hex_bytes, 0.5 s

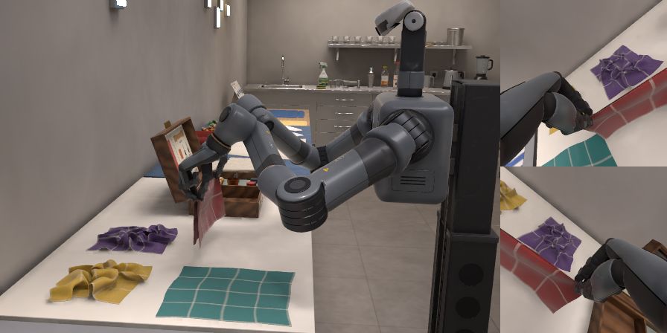R -105 386 1660, -1 100 -2, -100 -1 9, 0, tips 16 35 124, 24 50 125, 6 50 125, -14 43 56. L -133 386 1425, 1 100 1, 100 -1 -9, 0, tips 17 -36 124, 24 -51 125, 6 -50 123, -14 -43 56. Base. Camera 1415, 0 21 98, 100 -1 0

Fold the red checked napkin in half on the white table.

7F06849C3800800800FFE8008008008008008008008008008008008007FD97B9C5800800800FFF800800800800800800800800800800800800800800800
